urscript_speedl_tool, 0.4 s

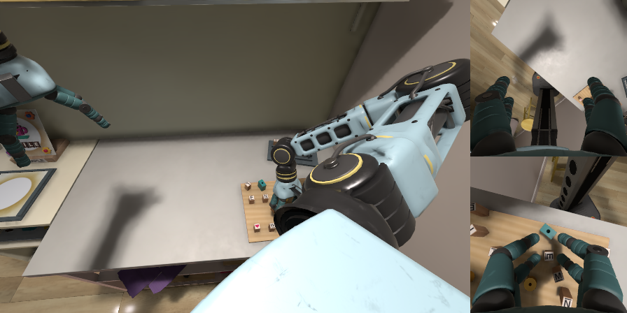R 176 582 255, 16 88 -45, -94 0 -34, 26, tips 19 -21 131, 19 21 131, -19 21 131, -19 -21 131. L -319 234 255, 0 100 0, 68 0 74, 112, tips 19 66 131, 19 -66 131, -19 -66 131, -19 66 131. Base. Camera 1459, 0 76 65, 100 0 0

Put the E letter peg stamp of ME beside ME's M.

speedl(in_tool([-0.012, 0.000, 0.021, 0.00, 0.00, 0.00]), a=5) # right
rq_move(196) # right
set_thumb([0.000, 0.000, 0.000]) # right
set_index([0.000, 0.000, 0.000]) # right
set_middle([0.000, 0.000, 0.000]) # right
set_ring([0.000, 0.000, 0.000]) # right
speedl(in_tool([0.000, 0.000, 0.000, 0.00, 0.00, 0.00]), a=5) # left
rq_move(0) # left
set_thumb([0.000, 0.000, 0.000]) # left
set_index([0.000, 0.000, 0.000]) # left
set_middle([0.000, 0.000, 0.000]) # left
set_ring([0.000, 0.000, 0.000]) # left
set_base([0.000, 0.000, 0.000])
